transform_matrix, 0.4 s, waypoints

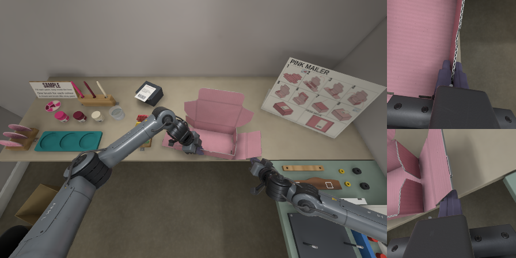R 429 -288 61, 69 1 -72, -23 -95 -23, 0. L 472 -36 50, -14 -49 -86, -98 21 3, 7. Base. Head 0 62. Camera 224 0 752, 47 0 -88, 0 -100 0
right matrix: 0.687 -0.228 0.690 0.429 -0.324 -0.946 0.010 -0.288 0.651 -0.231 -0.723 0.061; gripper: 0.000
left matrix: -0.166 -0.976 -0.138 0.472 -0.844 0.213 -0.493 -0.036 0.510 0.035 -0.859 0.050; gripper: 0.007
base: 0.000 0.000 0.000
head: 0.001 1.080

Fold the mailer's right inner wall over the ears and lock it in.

right matrix: 0.635 -0.193 0.748 0.444 -0.553 -0.790 0.266 -0.247 0.539 -0.583 -0.608 0.094; gripper: 0.046
left matrix: -0.179 -0.972 -0.155 0.470 -0.848 0.232 -0.477 -0.035 0.499 0.046 -0.865 0.048; gripper: 0.000
